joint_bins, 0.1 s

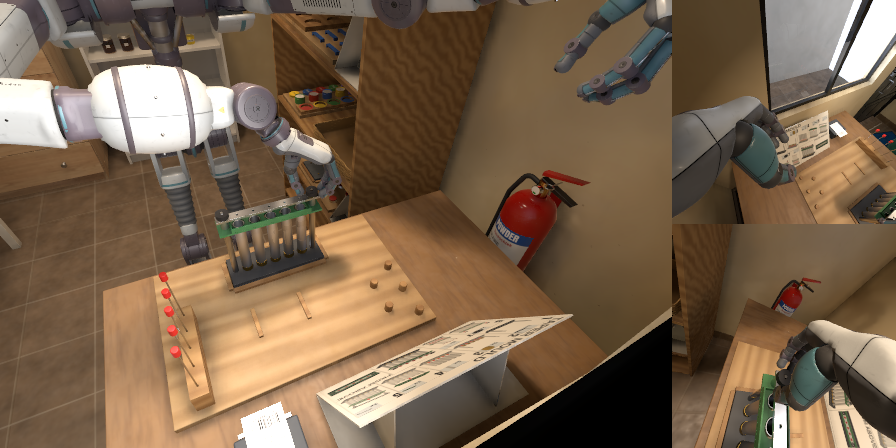R joints 95 18 -99 110 65 -48 29, 509 228 245, 2 -1 -100, 31 95 -1, 32, tips 21 32 153, 34 83 154, 9 85 155. L joints 101 37 -19 27 59 -106 -12, 809 541 596, -26 -47 -85, -96 20 18, 42, tips 22 -27 153, 30 -89 155, 6 -89 154. Torso joints 561. Base. Camera 1145 -17 807, -63 32 -71, 41 91 4

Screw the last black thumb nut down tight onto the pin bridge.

127 127 129 121 155 130 86 70 128 128 128 128 128 128 128 128 128 128 128 128 128 128 128 128 91 128 128 128 128 128 128 128 128 128 128 128 128 128
